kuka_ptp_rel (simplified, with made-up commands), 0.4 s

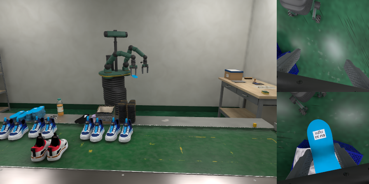R joints 4 42 24 65 -16 76 46, 592 -111 1132, 0 0 -100, 47 89 0, 56. L joints 18 14 -1 112 0 54 -19, 423 319 1104, 0 0 -100, 0 100 0, 110. Torso joints 727. Base. Camera 2581 -1955 1560, -69 68 -25, 70 71 0

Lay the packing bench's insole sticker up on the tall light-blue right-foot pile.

R: GRIP(52.3)
L: PTP_REL {A1 -0.03, A2 0.00, A3 0.01, A4 -0.01, A5 -0.02, A6 0.01, A7 0.05}
SET_base({forward -8.2, left -6.5, turn_left -0.01})
